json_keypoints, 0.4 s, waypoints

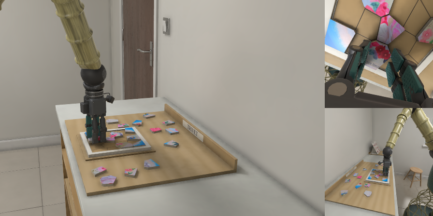R 586 -84 854, 0 0 -100, 19 -98 0, 42. Camera 365 -1326 1342, 34 89 -29, 94 -35 2
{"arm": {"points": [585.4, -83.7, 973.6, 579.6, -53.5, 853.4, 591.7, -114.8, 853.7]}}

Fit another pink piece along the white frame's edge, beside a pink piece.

{"arm": {"points": [585.5, -84.1, 967.5, 579.9, -55.4, 847.4, 591.7, -113.5, 847.6]}}
